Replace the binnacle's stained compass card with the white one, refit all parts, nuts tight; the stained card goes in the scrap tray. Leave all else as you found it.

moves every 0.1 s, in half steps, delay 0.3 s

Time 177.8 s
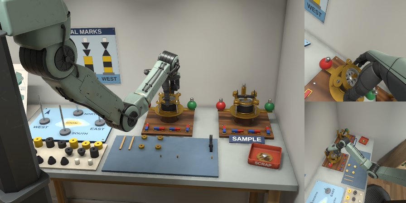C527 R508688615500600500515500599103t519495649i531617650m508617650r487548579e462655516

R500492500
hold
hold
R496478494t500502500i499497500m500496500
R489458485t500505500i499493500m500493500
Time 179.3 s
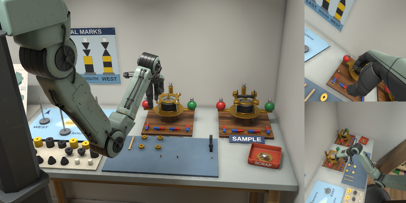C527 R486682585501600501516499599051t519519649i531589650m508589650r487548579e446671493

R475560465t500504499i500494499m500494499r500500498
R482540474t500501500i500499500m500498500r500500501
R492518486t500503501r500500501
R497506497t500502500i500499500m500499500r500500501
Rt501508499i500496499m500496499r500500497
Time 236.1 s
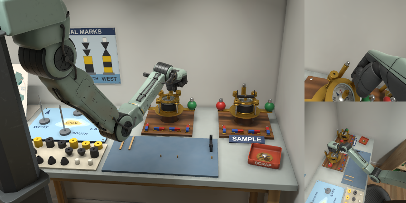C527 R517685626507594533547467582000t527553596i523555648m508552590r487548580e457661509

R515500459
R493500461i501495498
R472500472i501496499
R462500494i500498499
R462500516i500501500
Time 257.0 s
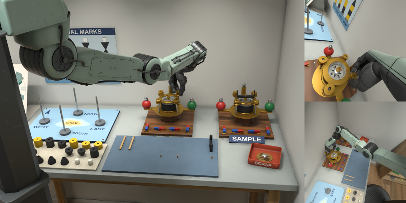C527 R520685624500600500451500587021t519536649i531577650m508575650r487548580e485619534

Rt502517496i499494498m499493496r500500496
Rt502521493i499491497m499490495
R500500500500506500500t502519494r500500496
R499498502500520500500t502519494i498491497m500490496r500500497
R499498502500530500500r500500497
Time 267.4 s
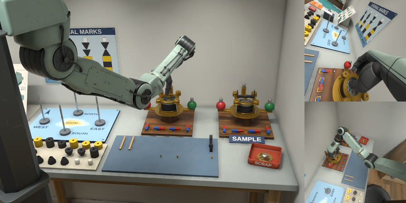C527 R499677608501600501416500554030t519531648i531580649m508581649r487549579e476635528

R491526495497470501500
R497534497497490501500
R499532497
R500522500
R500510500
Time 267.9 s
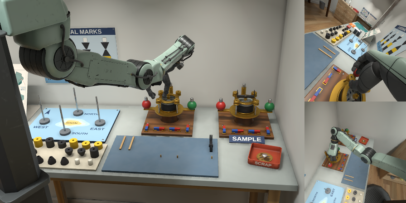C527 R496682606500600500401500515030t519531648i531580649m508581649r487549579e478624536

Rt501500500
hold
hold
Rt501502500i500499500m500498500
Rt500504500i500497500m500496500
Rm500496500
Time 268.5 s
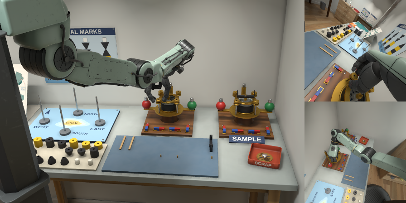C527 R496685606500600500401500515030t519531648i531580649m508581649r487549579e478623536

Rt500504500i500497500m500496500
Rt500504500i500497500m500496500
Rt500504500i500497500m500496500
Rt500504500i500497500m500501500
Rt500499500i500497501
Rt500502499i500501500m500498499
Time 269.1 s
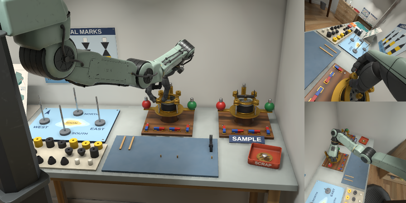C527 R496685606500600500401500515022t519535649i531576649m508576650r487549579e478623536

Rt501509498i499497499m500494499r500500499
Rt502517495i499494497m499491497r500500496
Rt502521494i499491497m499490496
R500502500500508500500r500500497
R499500502500528500500r500500497
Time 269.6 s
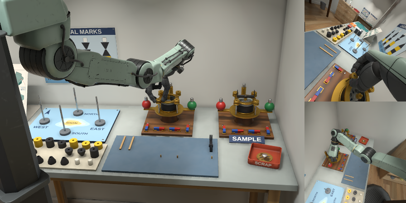C527 R496685606500600500401500515018t520537648i530574650m508575650r487549579e478624536

R498500499502542501500t502518494r500500497
R498500499502548501500r500500497
R499500502500556500500r500501497
R499500502500564500500
R499500502502568501500t506518495r500501497
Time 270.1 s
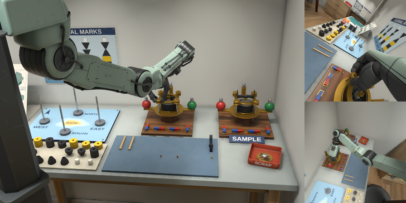C527 R496685606500600500407500538015t518539648i531573649m508574649r487549573e475636529

R499500502502574501500t509518495r500501497
R498502499500580500500
R496500499500580500500t511518495i497491497m500495498r500501499
R494500498500578500500
R494502500500578500500t514517495i497489497
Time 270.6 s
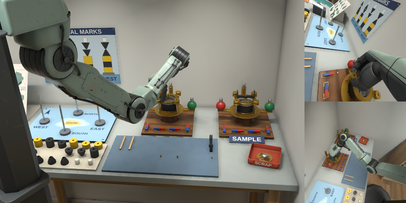C527 R496685606500600500442500582014t514540648i531574649m508571648r487550569e468651518

R494500500499576497500
R494502500498574499500
R495502502498576499500t515517495i498488496
R492502504498576499500
R492502504499574497500t516517494m500499500
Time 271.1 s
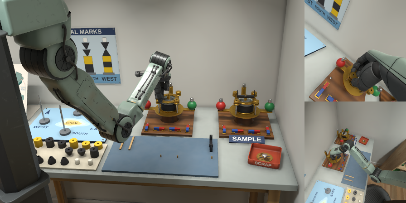C527 R496685606500600500521500598013t513541647i530575650m508570648r487551568e453663508

R492502505499574497500
R493502508498576499500
R493502508498578499500
R495502509498580499500
R496502511497582501500
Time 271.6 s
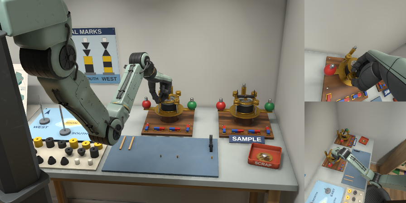C527 R496685605500600501576500565012t514540647i530575650m508568647r487551568e446664510

R496500511497582501500
R498500512496582500500t516519495i498487496m500501501
R500500511496560499500
R500500511498526499500
hold
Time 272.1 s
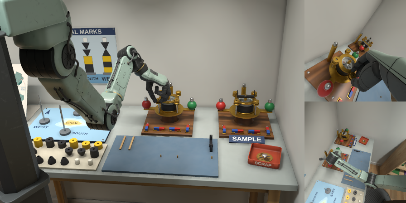C527 R495685605500600501600500495012t514540647i530574650m508568647r487551568e443656523

hold
Rt507514496i498490497m500498499
Rt502504499i499497499m500499500
R504500506t499500500i500501500m500501500
R504498506
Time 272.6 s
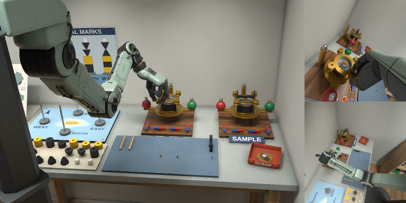C527 R495685605500600501595500468015t521538649i530575650m507570649r487551568e444650531

R502496505t501500500i500501500m500502500
R500490504t502500499i500501500m500502500
R501476503t502498499i500504500m500504500
R501464503497496501500t501495499i500505500m501507500r500499504
R502464507497472501500t500495500i500503500r500499506
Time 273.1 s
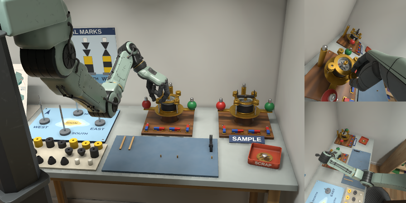C527 R495685606500600501595500468019t519536649i530577650m507572649r487551568e444650531

R503470514500446500500t499497501r500499506
R504484518500428500500r500499506
R503494520500418500500r500499506
R503502520500416500500t500501500r500499505
R505502521502416501500
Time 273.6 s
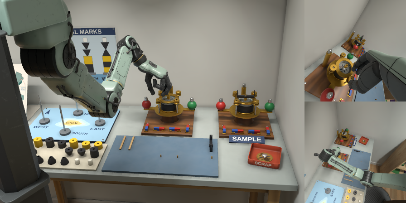C527 R496676608500600500600500496031t520531649i530581650m508580649r487550574e444652528

R505502521502418501500
R505502521502422501500
R503502520502424501500
R503502520502424501500
R504502518502424501500
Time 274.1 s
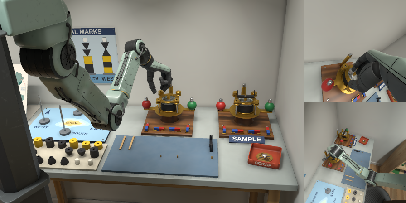C527 R497676614500600499573500568030t520531649i530581650m508580649r487549580e450657519

R504502518501424503500
R505500521501424503500
R505502521501424503500
R504502518499430502500
R503502516499440502500
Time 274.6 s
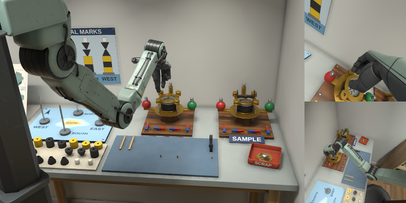C527 R498676620501600500508500600030t520531649i530581650m508580649r487549580e461651522

R501500513501446503500
R502500511502450501500
R503504510500456500500
R503508510500464500500
R501508509500468500500
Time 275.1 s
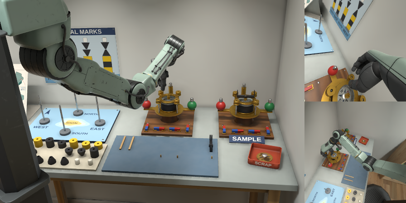C527 R498677624500600500454500589030t520531649i530581650m508580649r487549580e471638530

R500516506500478500500
R499526502
R500530500500498500500
R500526500
R500516500
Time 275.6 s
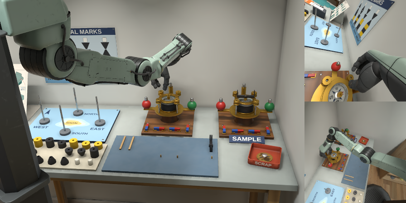C527 R499681627500600500427500568030t520531649i530581650m508580649r487549580e477621538

hold
hold
hold
hold
hold
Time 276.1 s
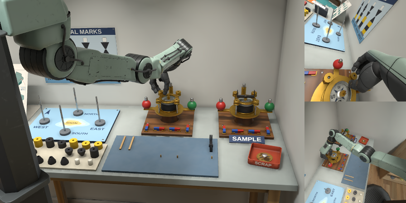C527 R499685627500600500427500568030t520531649i530581650m508580649r487549580e477620539

hold
R501498503
hold
R500500500
hold
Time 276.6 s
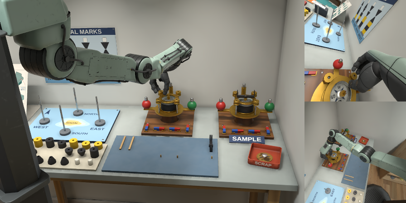C527 R499685627500600500427500568030t520531649i530581650m508580649r487549580e477620539

Rt500501500i500499500m500501501
Rt500505500i500496500m500497501
Rt500506500i500495500m500496500
Rt500505500i500494500m500494500
Rt500505500i500494500m500494500
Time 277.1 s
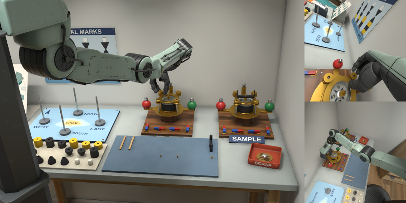C527 R499685627500600500427500568029t520532649i530580650m508581650r487549580e477619539

Rt500500499i500499500m500495500
Rm500494499
Rt500507498i500495499m500498499
Rt501515497i499492498m500496498r500500497
Rr500500496
Rt501516496i499493497m500495497
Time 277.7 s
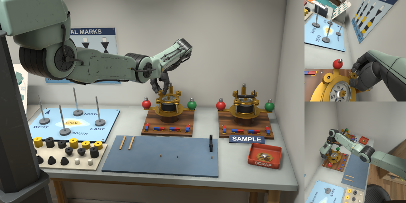C527 R499685627500600500427500568019t520535649i531574650m508572650r487549580e477619539

R500500500500510500500i499492497m499494497r500500497
R499500502500522500500m499493497r500500497
R500500500500530500500t502516495r500500497
R500500500502532501500t503519494i498490497m500492497r500500497
R499500502502532501500t503520494i498489497r500501497
